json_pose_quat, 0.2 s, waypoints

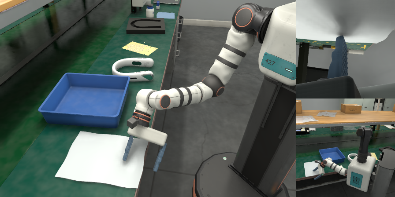R 592 -157 19, 67 37 -65, -67 68 -31, 96. Camera 810 281 640, -45 -65 -61, -82 57 0
{"arm": {"position": [0.592, -0.157, 0.019], "rotation": [0.419, -0.402, 0.814, 0.019], "gripper": 0.096}}

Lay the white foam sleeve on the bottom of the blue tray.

{"arm": {"position": [0.582, -0.153, 0.018], "rotation": [0.432, -0.402, 0.807, 0.024]}}
